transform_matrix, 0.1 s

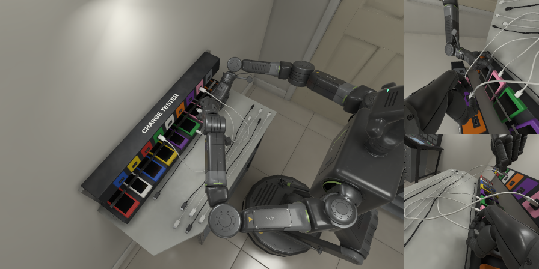R 581 -64 53, -11 21 -97, 11 97 20, 0, tips 18 40 106, 19 53 109, 7 45 62, -10 43 56, -22 41 51. L 598 85 198, 71 0 -70, 0 100 0, 5, tips 17 -33 106, 18 -60 108, 7 -45 63, -10 -43 55, -22 -42 50. Base. Camera 268 551 1049, 27 -39 -88, -83 -56 -1
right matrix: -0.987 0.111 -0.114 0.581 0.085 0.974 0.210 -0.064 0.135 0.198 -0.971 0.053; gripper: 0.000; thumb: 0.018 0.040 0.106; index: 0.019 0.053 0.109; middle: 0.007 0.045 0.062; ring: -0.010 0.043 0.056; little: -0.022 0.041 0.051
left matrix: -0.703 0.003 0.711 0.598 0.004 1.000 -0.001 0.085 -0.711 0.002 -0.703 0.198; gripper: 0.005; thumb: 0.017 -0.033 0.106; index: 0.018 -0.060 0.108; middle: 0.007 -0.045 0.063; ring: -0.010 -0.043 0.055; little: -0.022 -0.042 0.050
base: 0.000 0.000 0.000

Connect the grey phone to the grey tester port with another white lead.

right matrix: -0.987 0.119 -0.108 0.589 0.094 0.973 0.212 -0.065 0.130 0.199 -0.971 0.054; thumb: 0.022 0.066 0.086; index: 0.025 0.028 0.087; little: -0.021 0.041 0.051
left matrix: -0.705 0.003 0.709 0.598 0.004 1.000 -0.001 0.084 -0.709 0.002 -0.705 0.198; gripper: 0.000; thumb: 0.017 -0.038 0.104; index: 0.019 -0.055 0.105; ring: -0.011 -0.043 0.056
